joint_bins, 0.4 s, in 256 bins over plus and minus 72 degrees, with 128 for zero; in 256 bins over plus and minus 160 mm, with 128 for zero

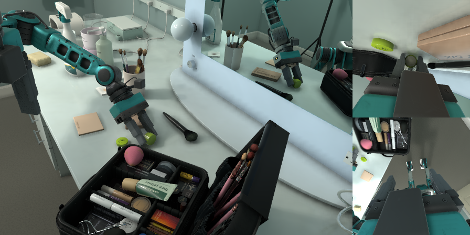R joints 115 5 -88 81 -66 98 -103, 407 45 295, 0 0 -100, 0 -100 0, 94. L joints 21 78 -42 94 106 -28 142, 499 399 19, 64 -38 -67, 51 86 0, 33. Torso joints 118. Camera 691 -222 537, -14 81 -57, 98 20 3

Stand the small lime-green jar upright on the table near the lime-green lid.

128 128 128 128 128 128 128 255 140 129 129 132 109 107 111 67 128
